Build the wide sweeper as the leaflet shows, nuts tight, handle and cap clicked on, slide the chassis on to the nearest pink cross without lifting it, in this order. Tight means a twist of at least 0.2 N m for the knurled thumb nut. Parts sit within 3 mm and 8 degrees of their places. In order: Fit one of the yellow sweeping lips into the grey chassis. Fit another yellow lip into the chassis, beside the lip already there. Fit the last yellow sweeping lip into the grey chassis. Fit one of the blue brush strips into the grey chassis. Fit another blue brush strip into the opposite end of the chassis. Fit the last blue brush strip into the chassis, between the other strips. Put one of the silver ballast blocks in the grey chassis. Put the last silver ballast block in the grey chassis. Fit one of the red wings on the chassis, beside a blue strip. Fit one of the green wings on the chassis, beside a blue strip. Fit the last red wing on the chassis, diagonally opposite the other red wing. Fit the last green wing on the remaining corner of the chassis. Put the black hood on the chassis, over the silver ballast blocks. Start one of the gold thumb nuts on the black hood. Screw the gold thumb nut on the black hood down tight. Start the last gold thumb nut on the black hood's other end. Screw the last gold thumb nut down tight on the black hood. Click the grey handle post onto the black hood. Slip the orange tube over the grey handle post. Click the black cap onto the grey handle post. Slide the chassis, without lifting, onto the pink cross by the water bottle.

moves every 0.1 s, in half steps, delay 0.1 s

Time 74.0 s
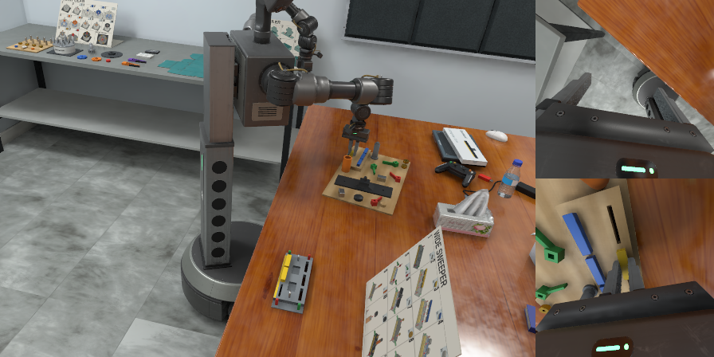C532 R610738693500600499409500541013e610643639 L557701810500600500523500403110e510592819

R498438496e505452489 Le499500499
R498424487e505428483
R495432462500498500500e506424464
R489450432e511444436
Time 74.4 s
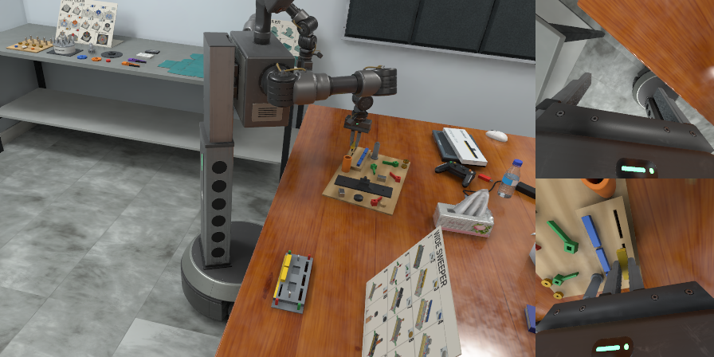C532 R610726691500600500409500541013e611633637 L557701810500600500523500403110e510592819

R486466407
R484478394500498503500
R484488392500496503500
R484496392499496501500
